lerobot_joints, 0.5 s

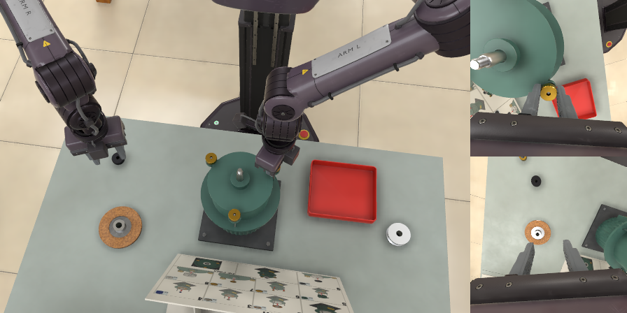R joints 106 56 -116 104 -75 5 114, 470 -285 282, 0 0 -100, -39 92 0, 47. L joints 111 17 -131 110 -51 7 -114, 412 79 229, 0 0 -100, -93 38 0, 26. Torso joints 856. Base. Camera 842 75 1178, -42 -8 -90, -16 99 -2
{"right_j1.pos": 105.5, "right_j2.pos": 55.5, "right_j3.pos": -115.9, "right_j4.pos": 103.5, "right_j5.pos": -75.1, "right_j6.pos": 5.4, "right_j7.pos": 114.0, "right_grip.pos": 42, "left_j1.pos": 111.1, "left_j2.pos": 17.4, "left_j3.pos": -131.4, "left_j4.pos": 110.4, "left_j5.pos": -51.1, "left_j6.pos": 7.4, "left_j7.pos": -114.0, "left_grip.pos": 23, "t1.pos": 855.5, "forward.pos": 0.0, "left.pos": 0.0, "turn_left.pos": 0.0}

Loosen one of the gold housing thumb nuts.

{"right_j1.pos": 105.6, "right_j2.pos": 55.5, "right_j3.pos": -115.8, "right_j4.pos": 103.6, "right_j5.pos": -75.1, "right_j6.pos": 5.4, "right_j7.pos": 114.1, "right_grip.pos": 42, "left_j1.pos": 106.8, "left_j2.pos": 20.7, "left_j3.pos": -126.0, "left_j4.pos": 109.8, "left_j5.pos": -57.0, "left_j6.pos": 5.1, "left_j7.pos": -81.6, "left_grip.pos": 12, "t1.pos": 855.6, "forward.pos": -0.1, "left.pos": -0.1, "turn_left.pos": 0.0}
